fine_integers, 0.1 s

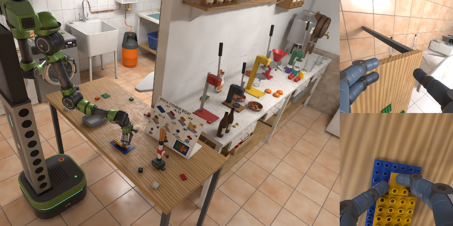R 334 -636 53, -9 -19 -98, -92 -35 16, 21, tips 0 -20 143, 12 8 142, -12 29 148. L 508 419 141, 62 -15 -77, 78 1 62, 51, tips 0 35 145, 12 -34 147, -12 -34 146. Base. Camera -485 -1644 1259, 63 52 -58, 69 -71 12
33366,-63645,5265,24160,-16532,471,2073,0,-1969,14339,1151,751,14202,-1152,2877,14782,50810,41910,14066,18209,17436,4919,5134,0,3452,14546,1151,-3404,14702,-1152,-3379,14642,0,0,0

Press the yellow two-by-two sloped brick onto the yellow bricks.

32632,-63702,6873,24280,-17411,339,4141,0,-2964,14443,1152,2652,14602,-1151,3177,14682,50832,41912,14040,18205,17438,4911,5119,0,3408,14555,1151,-3404,14725,-1152,-3394,14636,2,4,2
